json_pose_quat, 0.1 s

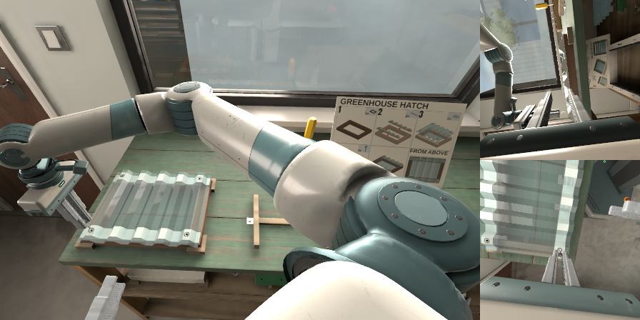R 638 18 103, -3 2 -100, -67 74 4, 11. L 440 30 68, 67 -74 1, 0 -1 -100, 40. Base. Head -45 44. Camera 112 -57 643, 51 -51 -70, -71 -71 0
{"right": {"position": [0.638, 0.018, 0.103], "rotation": [0.008, 0.362, -0.932, -0.016], "gripper": 0.011}, "left": {"position": [0.440, 0.030, 0.068], "rotation": [0.256, -0.255, 0.657, -0.662], "gripper": 0.040}, "base": [0.000, 0.000, 0.000], "head": [-0.786, 0.768]}

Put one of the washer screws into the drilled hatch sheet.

{"right": {"position": [0.638, 0.017, 0.096], "gripper": 0.000}, "left": {"rotation": [0.256, -0.255, 0.657, -0.661]}}
